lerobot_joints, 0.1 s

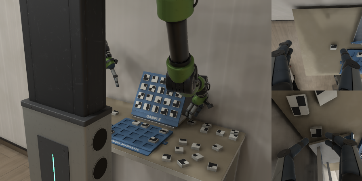R joints -6 22 57 -4 -37 -150, 671 -122 49, 8 27 -96, -96 27 0, 43, tips 0 -31 145, 12 30 146, -12 30 146. L joints 25 36 54 36 -111 65, 613 400 158, -1 0 -100, -13 -99 0, 126, tips 0 75 145, 12 -74 147, -12 -74 147. Torso joints 775. Base. Camera -629 -540 632, 81 49 -32, 52 -85 3
{"right_j1.pos": -6.5, "right_j2.pos": 22.1, "right_j3.pos": 57.4, "right_j4.pos": -4.2, "right_j5.pos": -36.7, "right_j6.pos": -149.8, "right_grip.pos": 34, "right_thumb_x.pos": 0.0, "right_thumb_y.pos": -30.5, "right_thumb_z.pos": 145.2, "right_index_x.pos": 11.5, "right_index_y.pos": 29.7, "right_index_z.pos": 146.3, "right_middle_x.pos": -11.5, "right_middle_y.pos": 29.6, "right_middle_z.pos": 146.4, "left_j1.pos": 24.7, "left_j2.pos": 36.3, "left_j3.pos": 54.3, "left_j4.pos": 35.6, "left_j5.pos": -110.6, "left_j6.pos": 64.9, "left_grip.pos": 100, "left_thumb_x.pos": 0.0, "left_thumb_y.pos": 75.2, "left_thumb_z.pos": 145.4, "left_index_x.pos": 11.5, "left_index_y.pos": -74.1, "left_index_z.pos": 146.5, "left_middle_x.pos": -11.5, "left_middle_y.pos": -74.1, "left_middle_z.pos": 146.5, "t1.pos": 775.5, "forward.pos": 0.0, "left.pos": 0.0, "turn_left.pos": 0.0}

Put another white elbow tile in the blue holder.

{"right_j1.pos": -6.5, "right_j2.pos": 22.4, "right_j3.pos": 56.5, "right_j4.pos": -4.4, "right_j5.pos": -36.1, "right_j6.pos": -149.6, "right_grip.pos": 34, "right_thumb_x.pos": 0.0, "right_thumb_y.pos": -30.6, "right_thumb_z.pos": 145.2, "right_index_x.pos": 11.5, "right_index_y.pos": 29.9, "right_index_z.pos": 146.2, "right_middle_x.pos": -11.5, "right_middle_y.pos": 30.2, "right_middle_z.pos": 146.3, "left_j1.pos": 24.7, "left_j2.pos": 36.4, "left_j3.pos": 54.1, "left_j4.pos": 35.6, "left_j5.pos": -110.6, "left_j6.pos": 64.8, "left_grip.pos": 100, "left_thumb_x.pos": 0.0, "left_thumb_y.pos": 75.2, "left_thumb_z.pos": 145.4, "left_index_x.pos": 11.5, "left_index_y.pos": -74.1, "left_index_z.pos": 146.5, "left_middle_x.pos": -11.5, "left_middle_y.pos": -74.1, "left_middle_z.pos": 146.5, "t1.pos": 775.4, "forward.pos": -0.2, "left.pos": 0.0, "turn_left.pos": 0.0}
